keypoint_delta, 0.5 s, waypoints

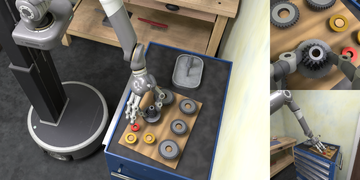R 72 1143 626, 27 78 -57, -89 -2 -45, 43, tips 0 -35 176, 30 105 171, 0 31 177, -30 105 171. Base. Camera 1210, 0 84 54, 100 0 0

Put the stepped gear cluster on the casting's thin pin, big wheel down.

R524457541508501519545501514t500524492i500490505m500465487r500490505 B500500500
